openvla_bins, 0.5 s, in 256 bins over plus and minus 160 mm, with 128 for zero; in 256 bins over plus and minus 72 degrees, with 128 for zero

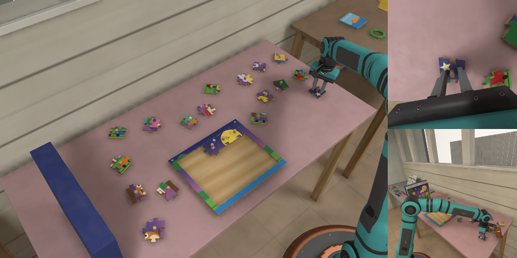R 553 -180 1584, -1 65 76, -82 -44 37, 26. Camera 1099, 0 -66 -76

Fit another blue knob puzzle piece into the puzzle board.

127 125 124 128 128 128 0
